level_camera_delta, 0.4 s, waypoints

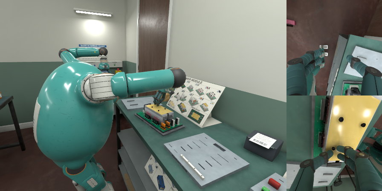R 114 367 951, -32 95 -2, -63 -22 -75, 8, tips 0 -11 144, 12 14 146, -12 15 146. L -328 263 1218, -1 100 -1, 83 1 56, 62, tips 0 41 146, 12 -38 146, -12 -38 146. Base. Camera 482, 1 31 95, 100 -2 0

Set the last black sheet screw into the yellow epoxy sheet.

R500475500500500500504t500496501i500500500m500499500 L500500500t500499500i500500500m500499500 B500500500
